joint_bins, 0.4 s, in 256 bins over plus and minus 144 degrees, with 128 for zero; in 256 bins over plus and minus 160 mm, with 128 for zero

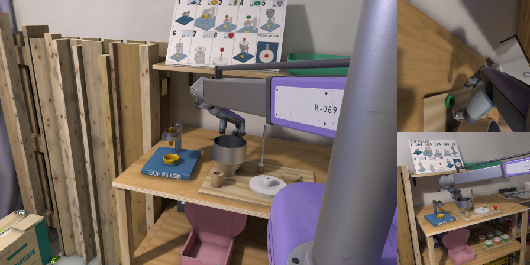R joints -32 80 321 -38 -96 83, 743 297 879, -27 -18 -95, 56 -83 0, 27, tips 15 16 122, 15 80 123, 6 37 87, -9 32 78, -18 32 70. Torso joints 711. Camera -269 268 1300, 92 15 -36, 17 -99 3

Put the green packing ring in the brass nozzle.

128 127 130 128 128 129 66 128 133 127 128 125 128 128 128 128 128 128 128 128 128 128 128
